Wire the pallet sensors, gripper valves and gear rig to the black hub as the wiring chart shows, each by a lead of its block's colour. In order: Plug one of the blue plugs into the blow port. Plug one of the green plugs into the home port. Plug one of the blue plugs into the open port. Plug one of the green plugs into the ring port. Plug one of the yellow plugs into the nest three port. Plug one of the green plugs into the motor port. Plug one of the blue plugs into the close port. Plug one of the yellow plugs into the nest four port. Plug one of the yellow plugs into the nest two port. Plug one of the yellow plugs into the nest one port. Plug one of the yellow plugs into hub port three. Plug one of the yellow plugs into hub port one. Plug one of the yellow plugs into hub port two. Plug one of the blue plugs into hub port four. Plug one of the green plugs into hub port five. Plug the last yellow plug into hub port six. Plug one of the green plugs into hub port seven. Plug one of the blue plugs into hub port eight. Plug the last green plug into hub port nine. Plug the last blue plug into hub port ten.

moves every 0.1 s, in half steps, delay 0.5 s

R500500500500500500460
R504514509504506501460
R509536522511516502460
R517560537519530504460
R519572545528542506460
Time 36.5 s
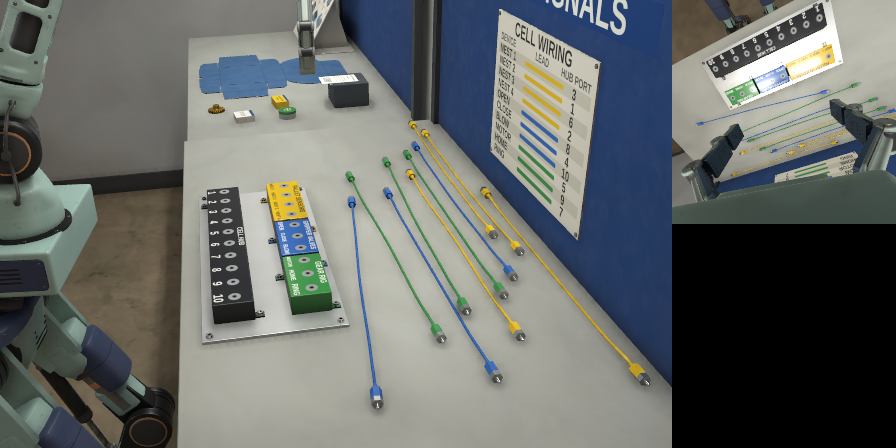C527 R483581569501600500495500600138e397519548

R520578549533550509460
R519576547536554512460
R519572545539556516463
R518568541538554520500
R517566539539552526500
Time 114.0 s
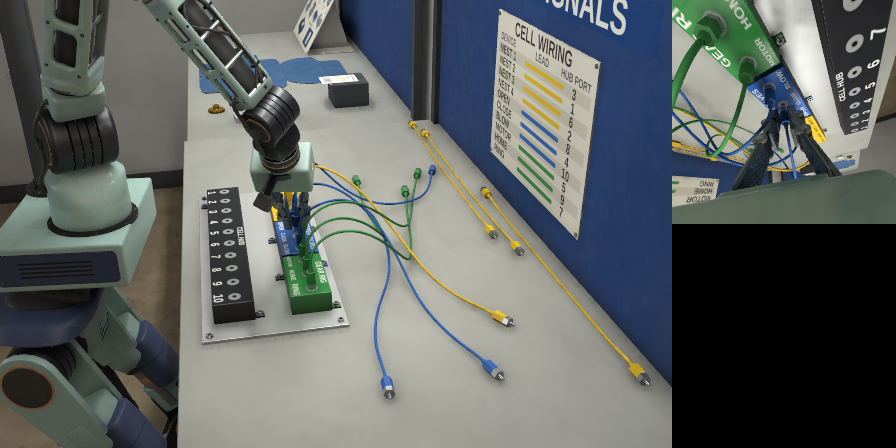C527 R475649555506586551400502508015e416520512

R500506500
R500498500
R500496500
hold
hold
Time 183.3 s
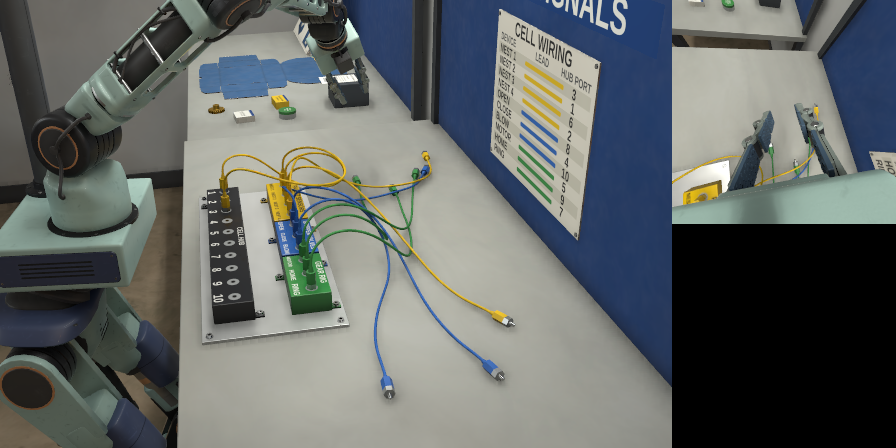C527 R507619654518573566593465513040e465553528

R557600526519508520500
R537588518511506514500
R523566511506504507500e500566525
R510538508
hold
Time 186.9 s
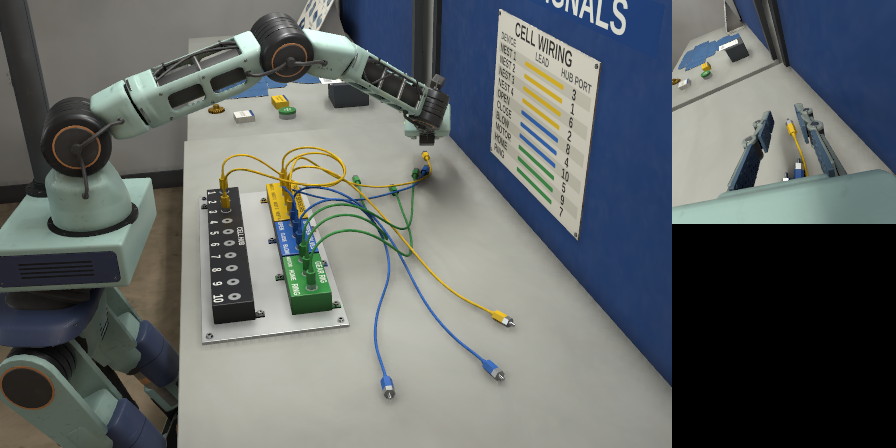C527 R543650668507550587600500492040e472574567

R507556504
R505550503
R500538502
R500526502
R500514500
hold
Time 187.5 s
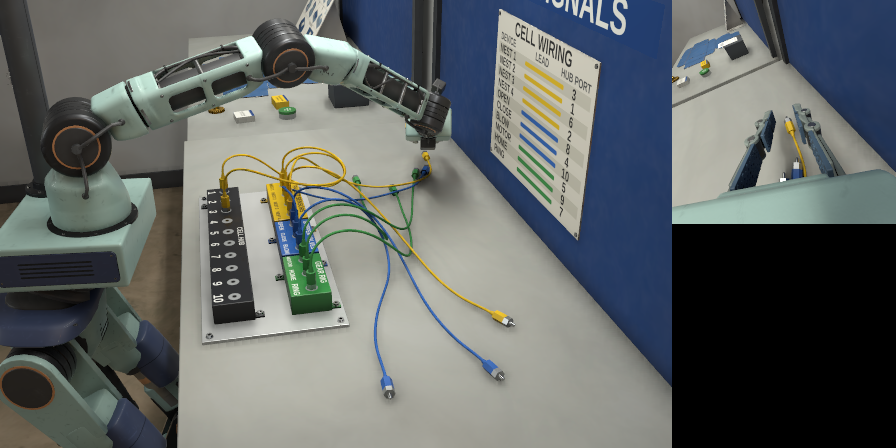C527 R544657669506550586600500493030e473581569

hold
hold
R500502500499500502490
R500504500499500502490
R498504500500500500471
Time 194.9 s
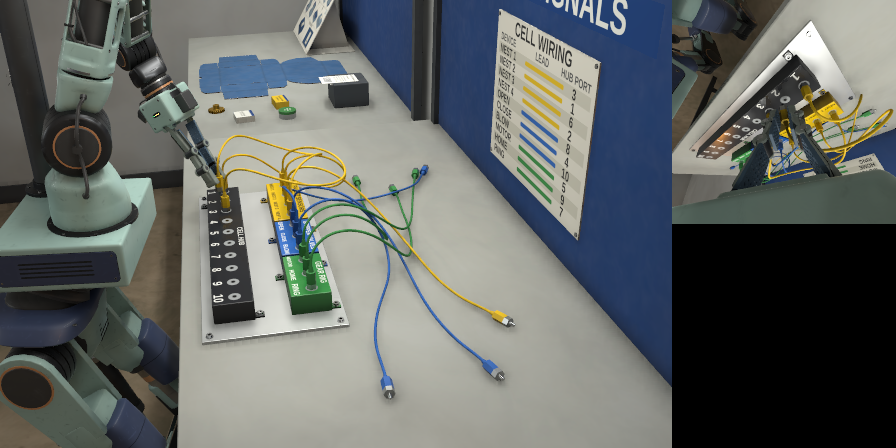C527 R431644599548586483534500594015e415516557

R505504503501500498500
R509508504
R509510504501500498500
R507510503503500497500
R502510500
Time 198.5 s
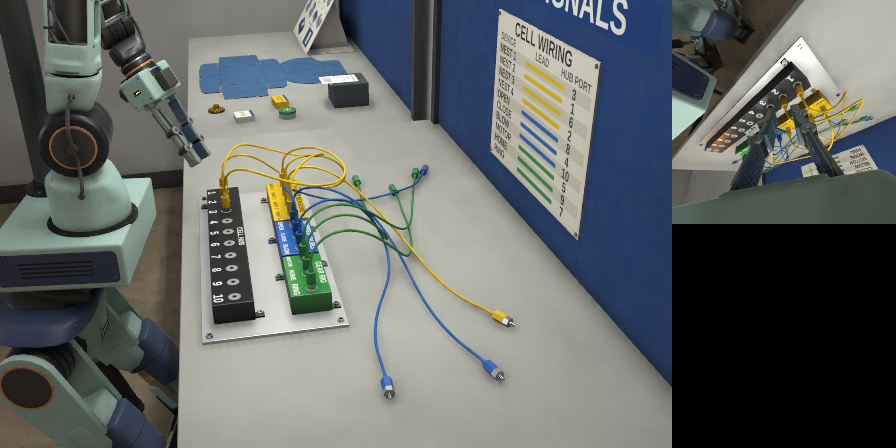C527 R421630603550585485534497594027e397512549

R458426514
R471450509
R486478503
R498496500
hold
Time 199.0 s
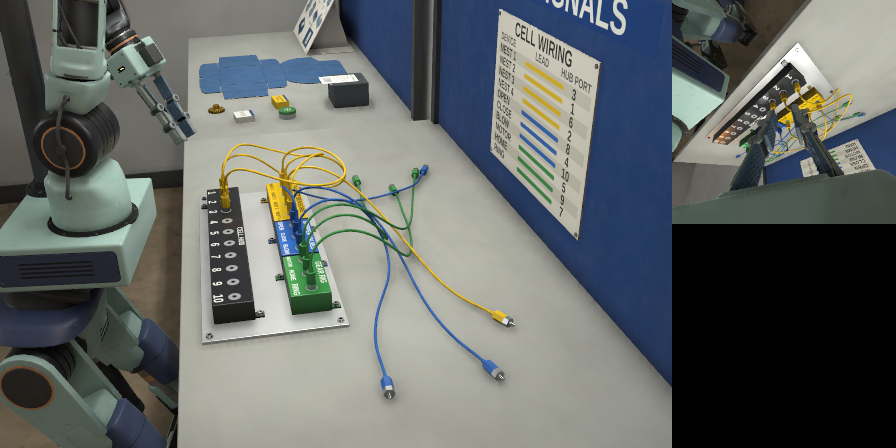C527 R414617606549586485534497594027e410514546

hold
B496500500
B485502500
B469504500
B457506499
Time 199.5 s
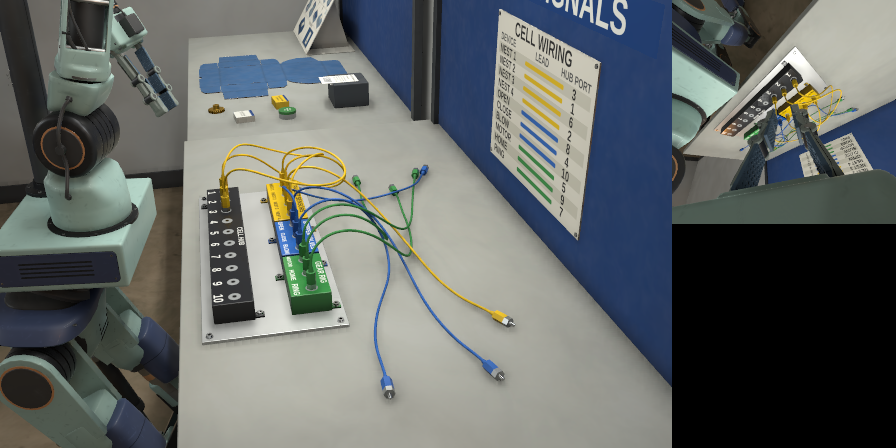C527 R409609607549586484534498594027e410514546

B452506499
B456506499
B467504500
B484502500
hold
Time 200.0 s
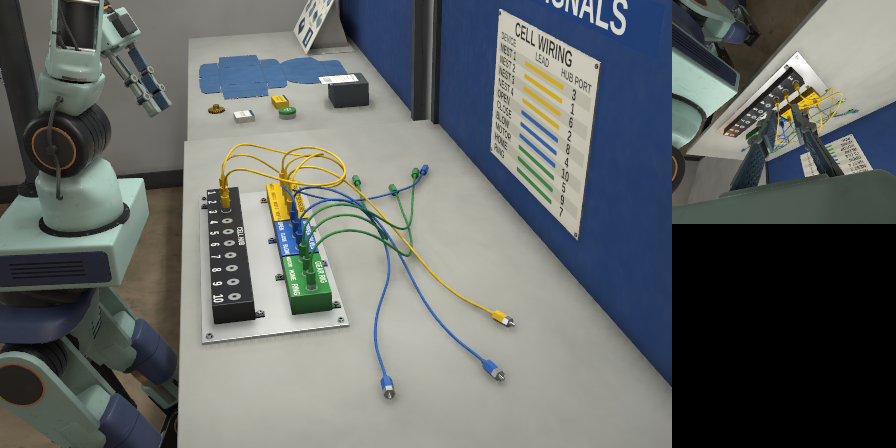C527 R400609608549586484534498594027e399514546

hold
hold
hold
hold
R528502506506502499513
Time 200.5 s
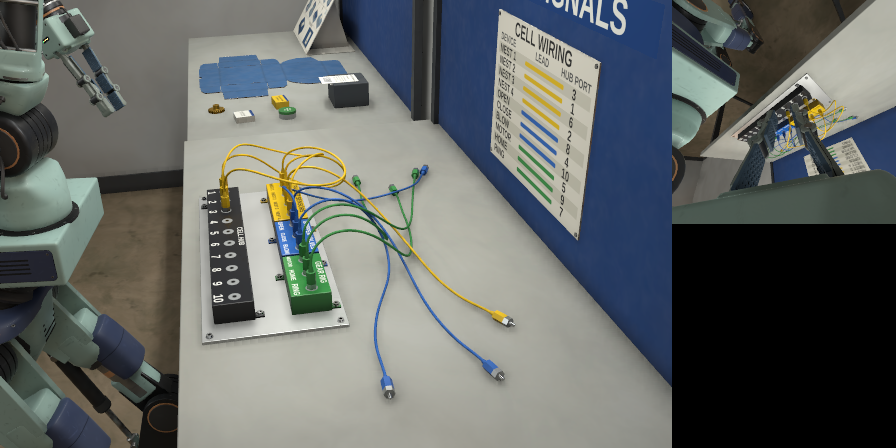C527 R383609609550585484534498594027e384514548

R559506515512506499500
R587510519518510500500
R602510525524514498500
R613512527530516497500
R620512529534518498500
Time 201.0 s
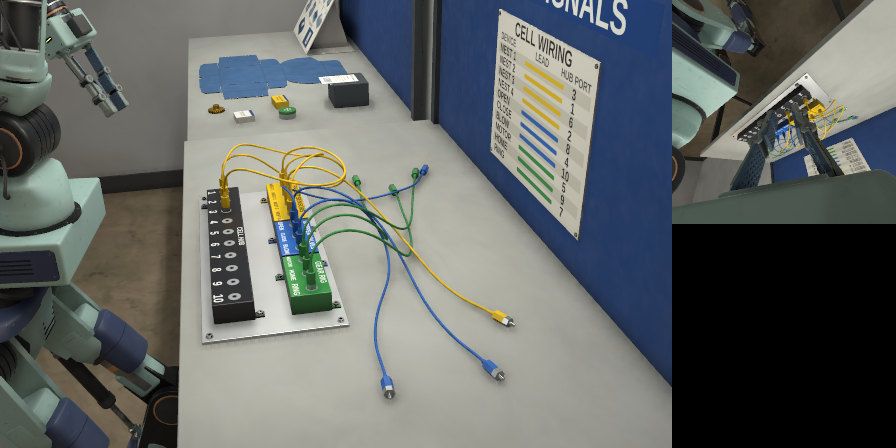C527 R386609610550585485535496594028e386514547

R620512529537520500500
R622510529541522501500e541524449
R620510531544522502500e543528449
R620512531546522506500e540528452
R622512531549524507500e539530454
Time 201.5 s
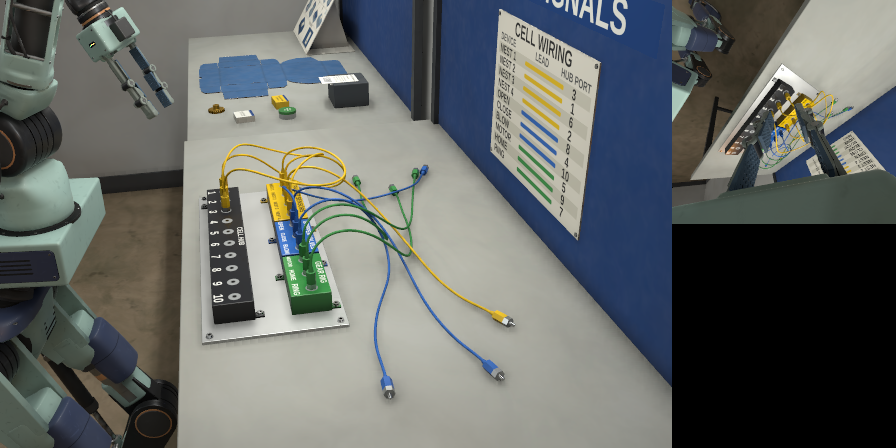C527 R410612615549587497545478586040e399518538

R622510531550526511500e543536457
R622510531550526513500e550546459
R623510533551524515500e557554462
R620510531549524517500e562562465
R622508529548524522500e566572468
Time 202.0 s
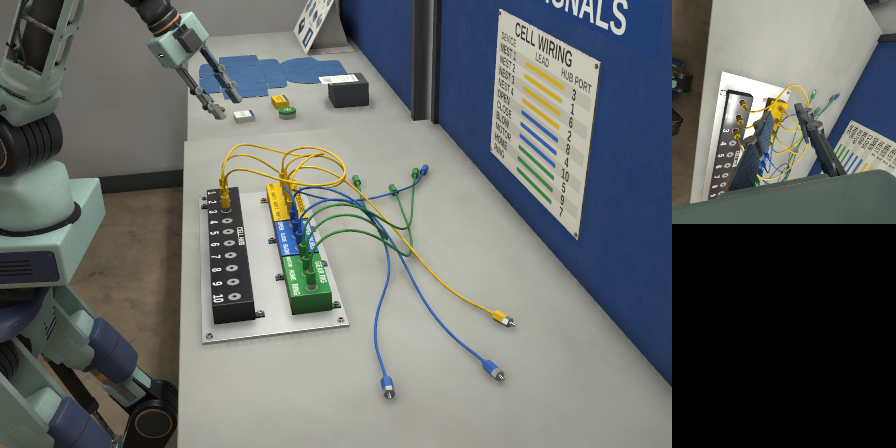C527 R446615624547586522565450557040e410525526

R622510531547522524500e570586473
R624510530547520524500e571598479
R622510531545520524500e569608488
R624510530541518525500e565616497
R622518531539516526500e560624513
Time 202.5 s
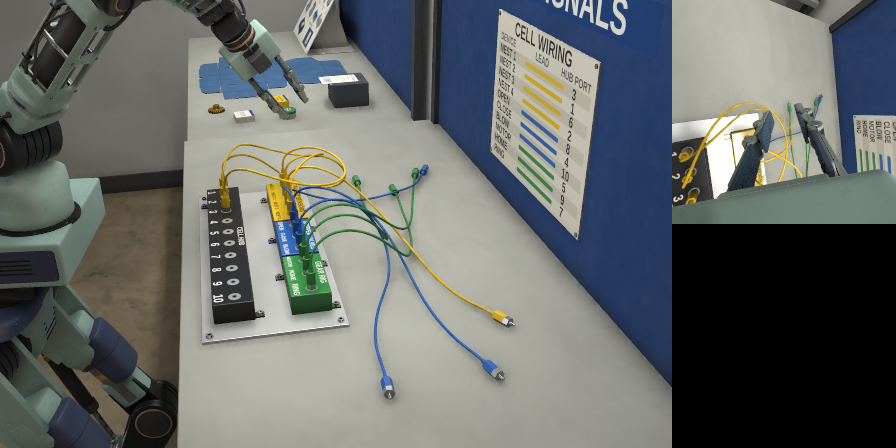C527 R475618631542579545581445520040e426541517

R618528530537514526500e555630526
R609550526533512525500e546632539
R596570523530510524500e536628549
R579588521526510523500e524624550
R564594518521508518500
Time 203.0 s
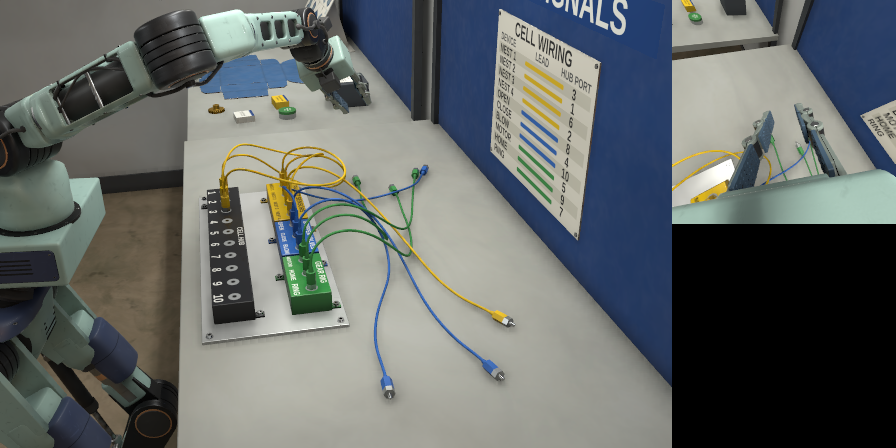C527 R508621639534566567593466486040e445572515

R544582512515506511500
R529564508508504506500
R515536505
R505514505
hold
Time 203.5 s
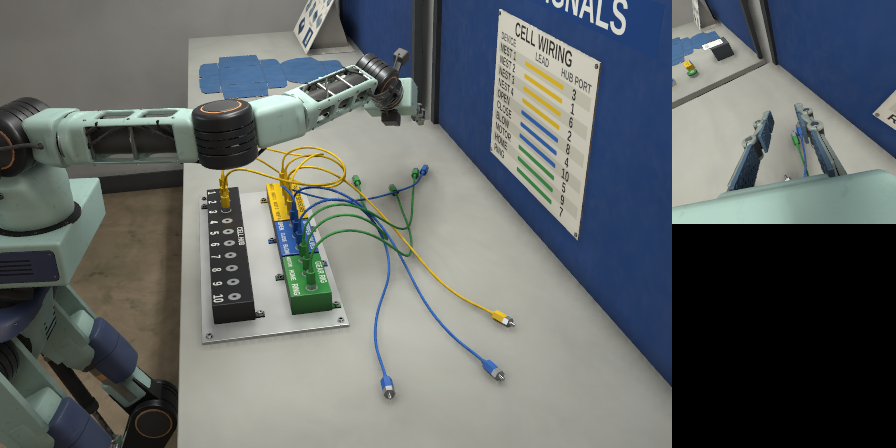C527 R535641646526553581596496472040e453605528

hold
hold
hold
R500500500502500500500
hold
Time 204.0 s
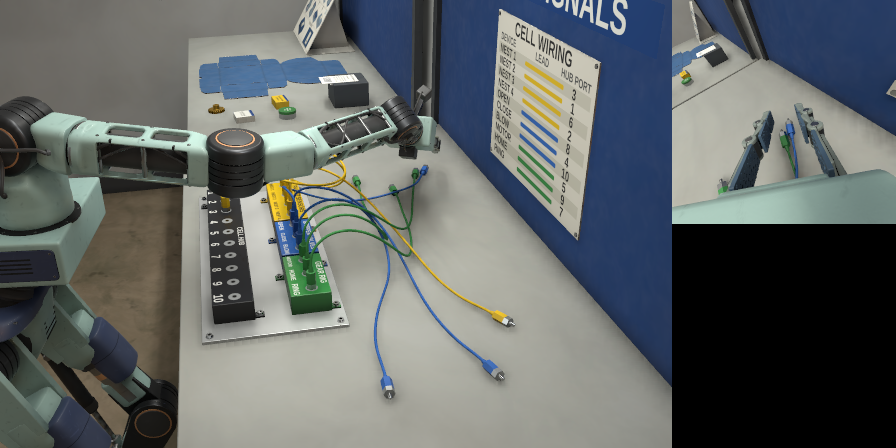C527 R539650647525551582596500470040e453612533

hold
hold
hold
Re504474501
Re507452503
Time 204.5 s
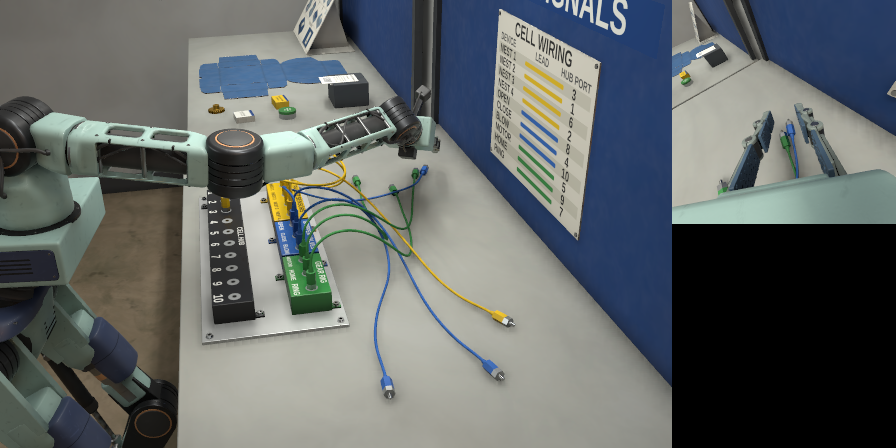C527 R539650647526550583595500470040e453612533

Re502448501
Re503454505
R498500500
Re499460515
Re499460515
Re500434525
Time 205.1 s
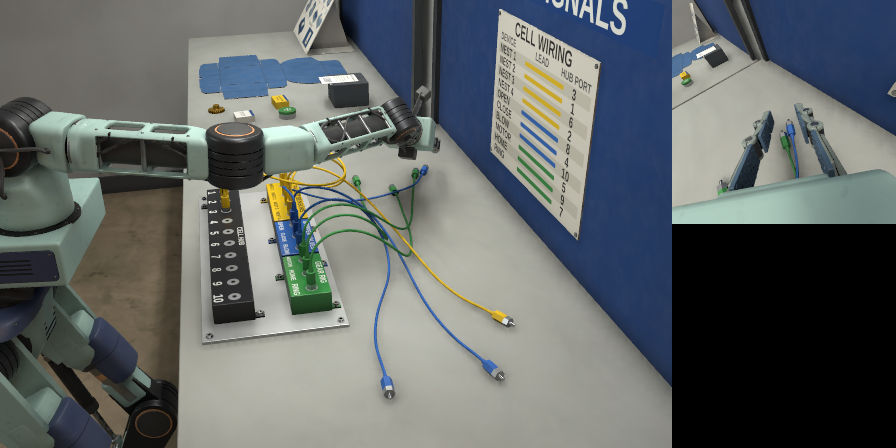C527 R539650647526550583595500470040e454605533

R502498500e497446523
Re496464519
R500502500e497468523
Re496466526
Re495470524
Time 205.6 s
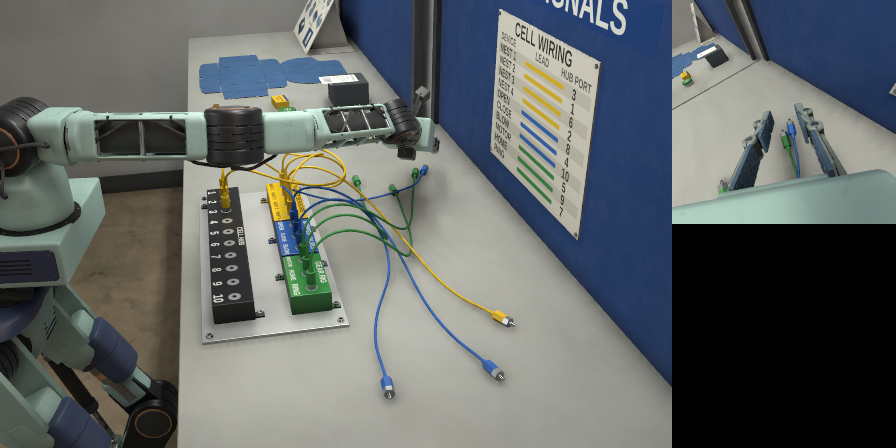C527 R539650647526550583595500470040e454594536

R500500500499500502500e494472528
Re493472532
Re493474530
R498502500e493476532
Re492476537
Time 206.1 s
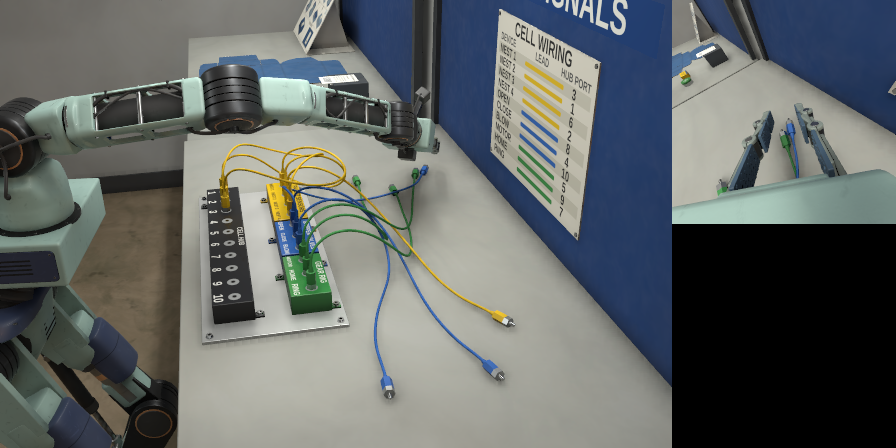C527 R539650647526550583595500470040e453585542

Re491478539
Re490482537
hold
hold
hold
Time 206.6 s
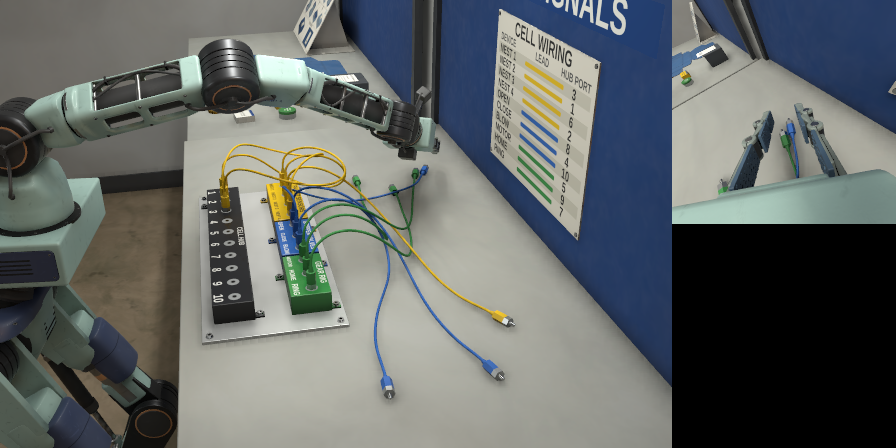C527 R539650647525550583595500470040e451579551

hold
hold
R507514521500510500490
R513530538500518500500
R509548539500520500500
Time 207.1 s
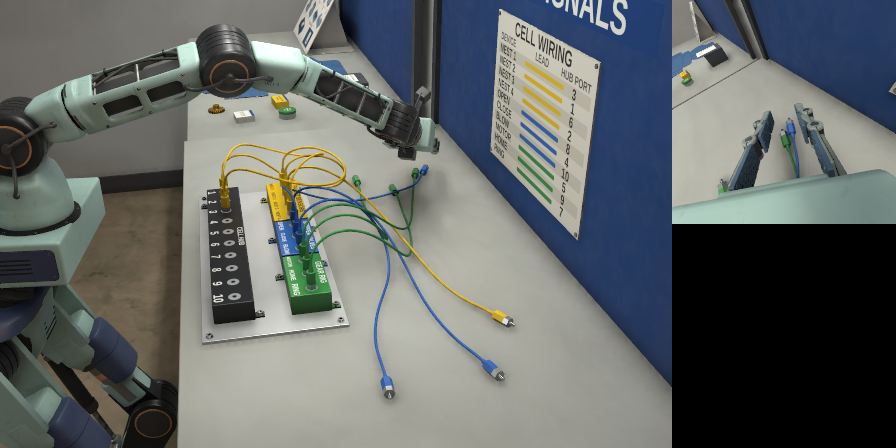C527 R539650647526550583595500470040e450576555

R507554523500518498500
R502546510500512498500
R500532502500504500500
R500518500
hold
R500506500
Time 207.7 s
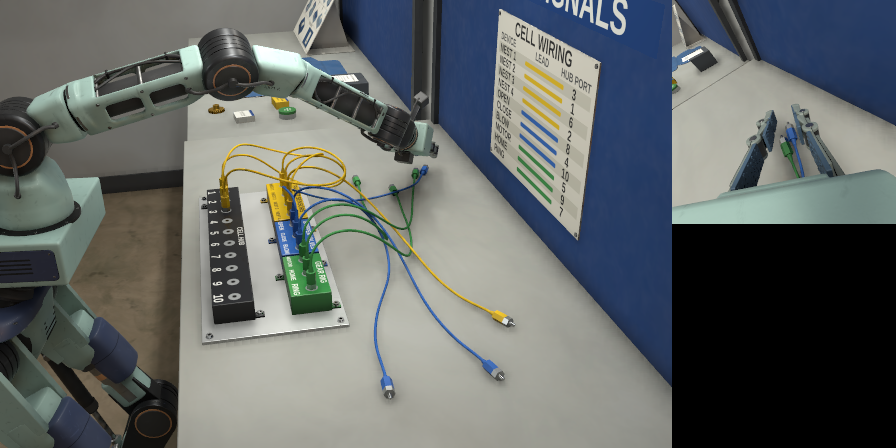C527 R541658653535550579591500459030e451581559

hold
R500506500500500500490
R500506500500500500490
R500506500499500502490
R498506500499500502477
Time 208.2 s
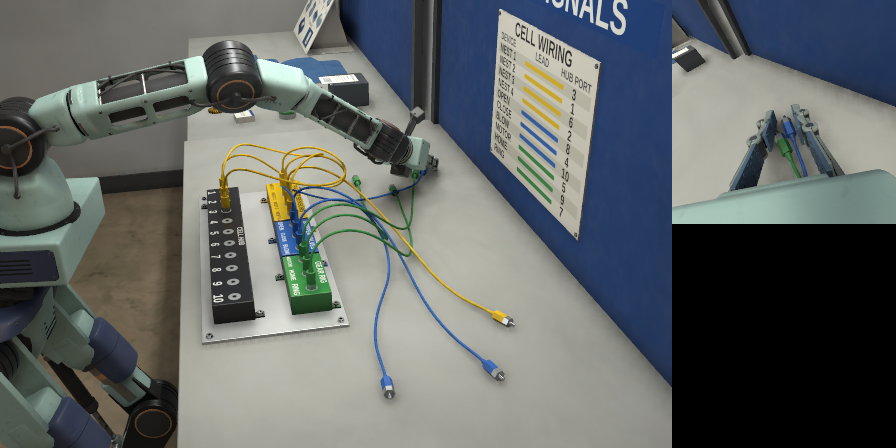C527 R542663654538550578590500456029e451584558

R498506500
hold
hold
hold
hold
hold
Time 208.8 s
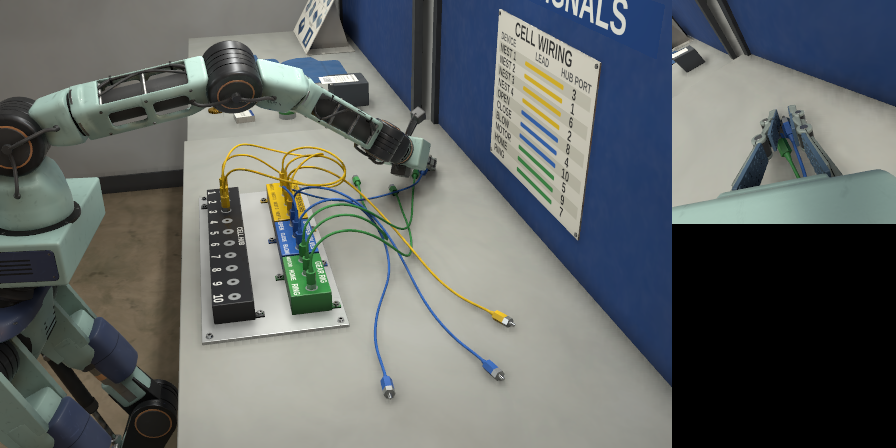C527 R542663654538550578590500456017e451584558

R502504500
R506502499
R515502494
R523502493
R527502492
R525504494
R519506495
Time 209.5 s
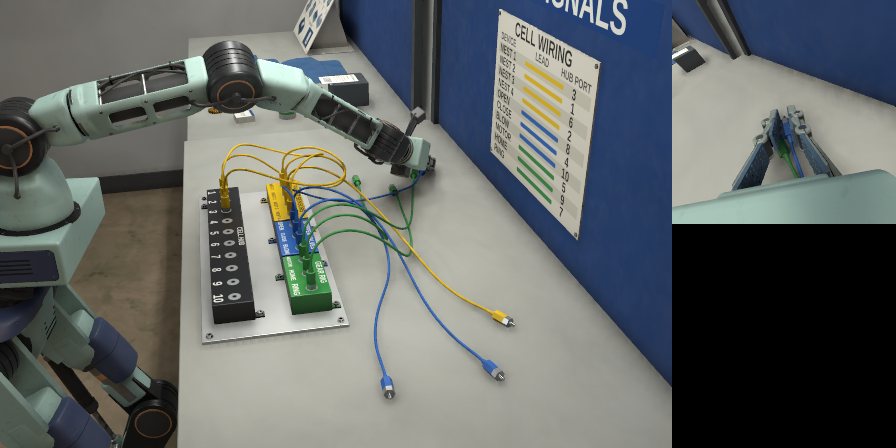C527 R542663654538550578590500456015e451584559

R512506497500502498514
R507508496
hold
R500508500
R498508499
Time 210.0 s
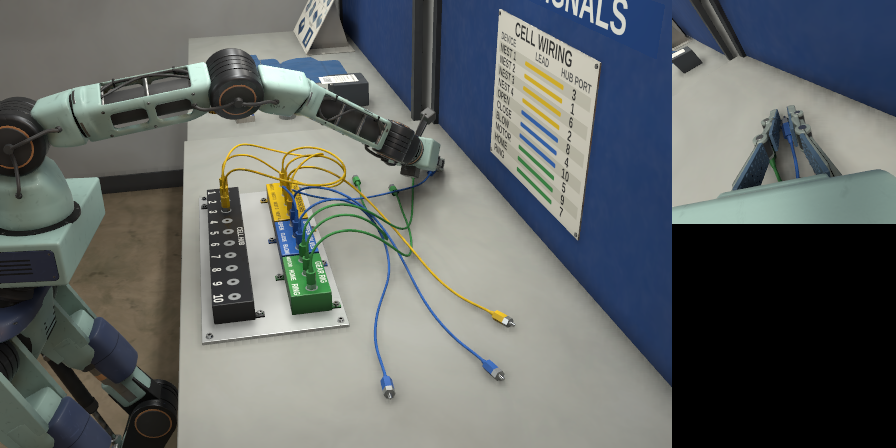C527 R548663652537550578590501457015e452589562

R493506489
R489504478
R487504472
R488504474
R490504484
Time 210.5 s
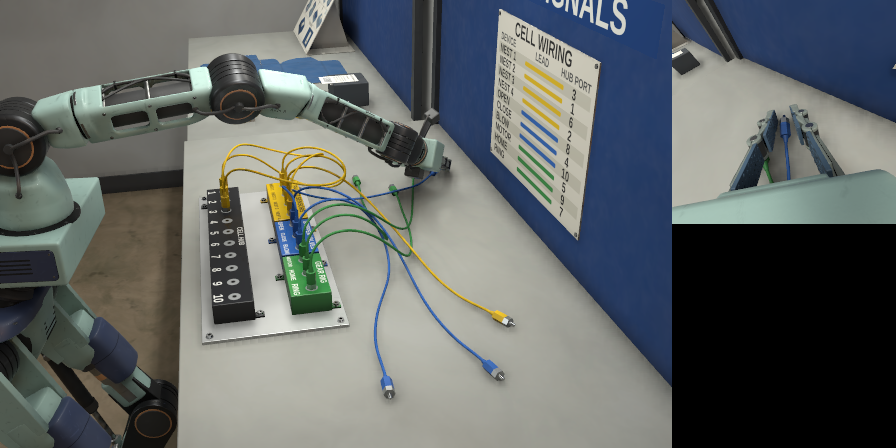C527 R549663652538549578590500456028e452590562

hold
R497504497
hold
hold
hold
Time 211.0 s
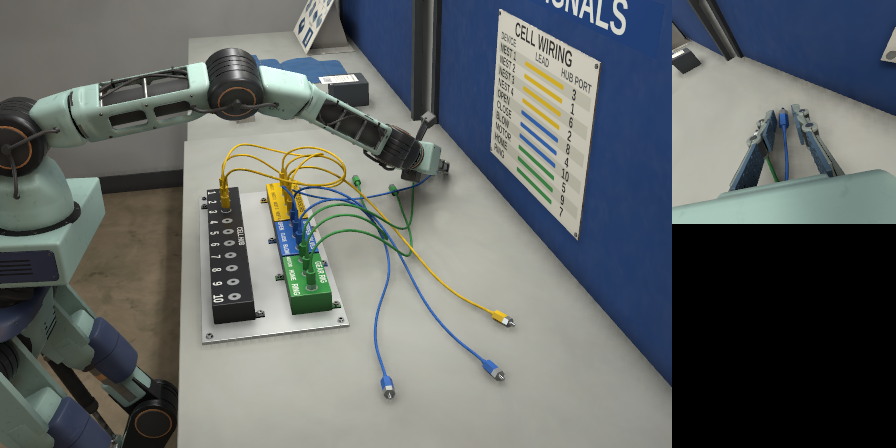C527 R547663647539549578590500456029e452586556

hold
R496506501499502502500
R495506503499504502490
R493506504498504500490
R494506501500502500471
hold
R500506498
hold
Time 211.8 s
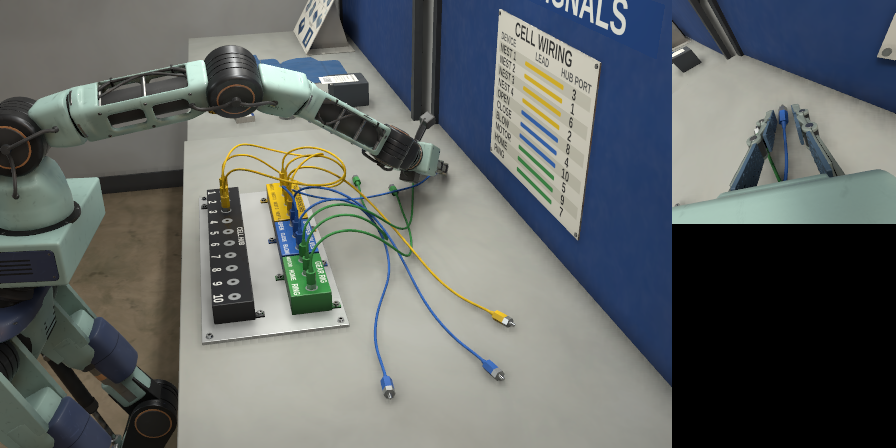C527 R546663646540550577589500454029e452585555

hold
hold
hold
Re501504496
Re503508485
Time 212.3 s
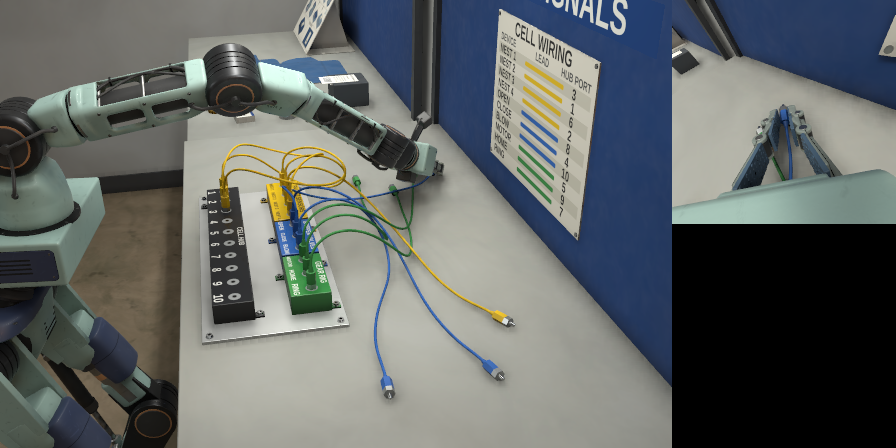C527 R545663647540549577589500454016e452584554

Re505514478
R498500499e505510476
R497482497e500490482
R490456494498498500500
R480428486497496497500
R466416477492492492500
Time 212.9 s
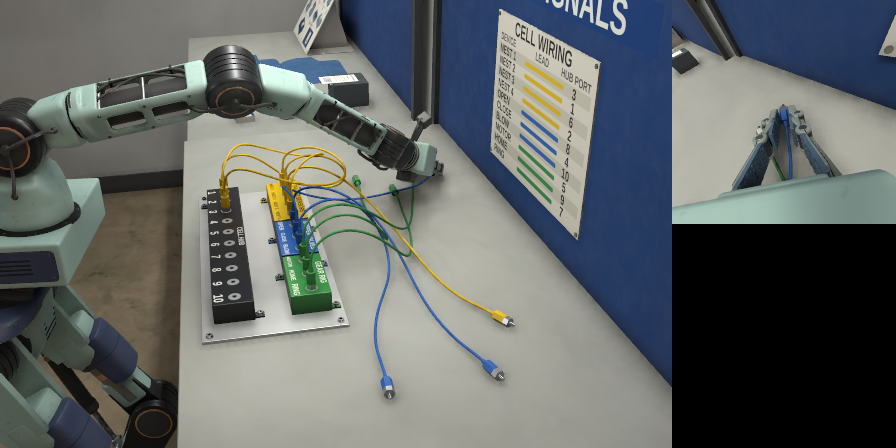C527 R545663647540549577589500454015e453586552

R451406466483482479500
R437402461476470469500
R434404456470462462500
R436408455466456459500
R437410457465454457500
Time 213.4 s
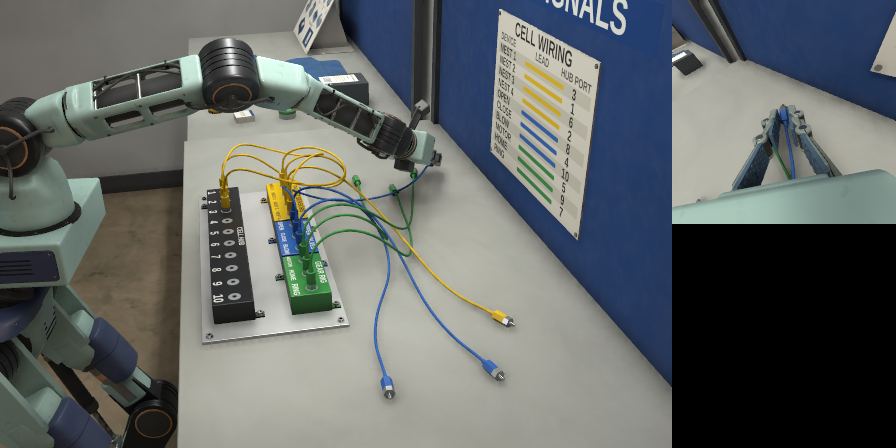C527 R542653644540550576589497455015e450573545

R439420461467454456500
R439430461467452456500
R437440457467450456500
R432454454470448458500
R427466451470448458500
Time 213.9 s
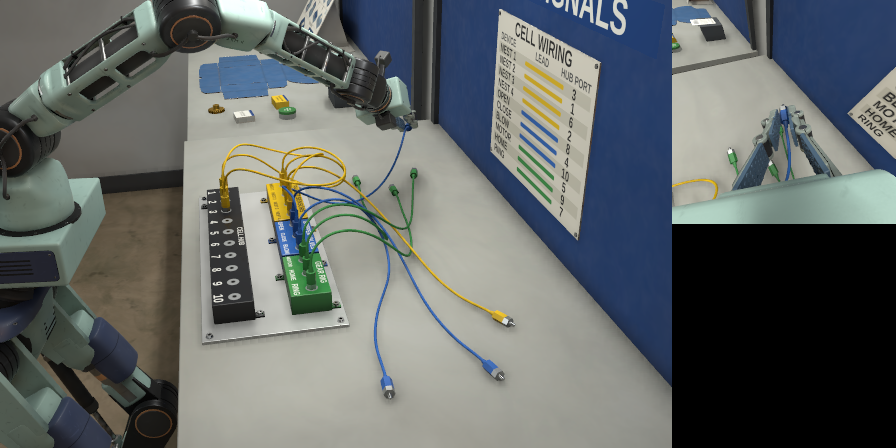C527 R524625632535558574589455493015e435546536

R427480449472448459500
R425488450472446459500e446470463
R425494450472444459500
R425498450472442461500
R425500452475442463500
